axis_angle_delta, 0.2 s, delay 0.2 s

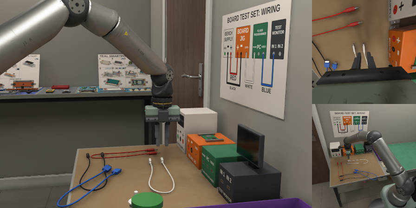R 339 -547 73, 0 0 -100, -11 -99 0, 17. Camera -654 -332 365, 97 -19 -16, -19 -98 0

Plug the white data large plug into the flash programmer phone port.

position: 0.8 -0.3 -0.7; rotation: -0.16 -0.72 -0.67 0.6
